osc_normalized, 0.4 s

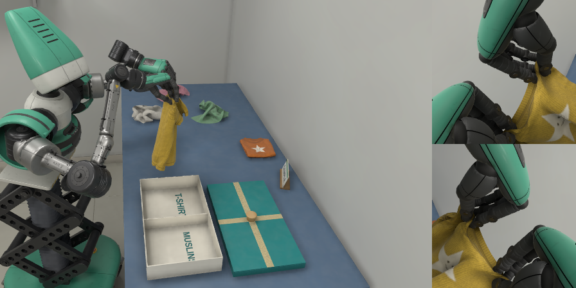R 502 -26 419, 56 11 -82, 55 69 46, 0, tips 15 38 124, 22 53 126, 4 52 127, -13 47 122, -28 49 110. L 483 67 418, 53 16 -83, -82 36 -46, 0, tips 15 -40 123, 23 -51 126, 3 -49 126, -13 -47 121, -27 -49 109. Base. Camera 650 -1236 990, 1 85 -52, 100 3 7

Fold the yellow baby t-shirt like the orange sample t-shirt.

[0.000, 0.000, 0.000, 0.000, 0.000, 0.000, 1.00, 0.000, 0.000, 0.000, 0.000, 0.000, 0.000, 0.000, 0.000, 0.000, 0.000, 0.000, 0.000, 0.000, 0.000, 0.000, 0.000, 0.000, 0.000, 0.000, 0.000, 0.000, 1.00, 0.000, 0.000, 0.000, 0.000, 0.000, 0.000, 0.000, 0.000, 0.000, 0.000, 0.000, 0.000, 0.000, 0.000, 0.000, 0.012, -0.574, -0.001]
